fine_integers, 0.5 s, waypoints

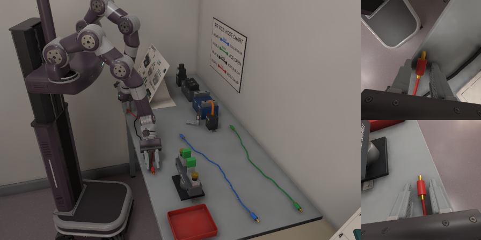R 459 -354 20, 20 -76 -61, -97 -24 -2, 32. L 245 138 15, -2 2 -100, 72 69 0, 35. Base. Camera 632 -1367 897, -5 85 -53, 100 6 2
45930,-35443,1961,19035,-15066,9527,3208,24536,13810,1464,-12155,-28628,-176,3506,0,0,0

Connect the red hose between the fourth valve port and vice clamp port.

45894,-35417,1957,19037,-15069,9521,8,24534,13745,1401,-12152,-28629,-178,6,1,0,0
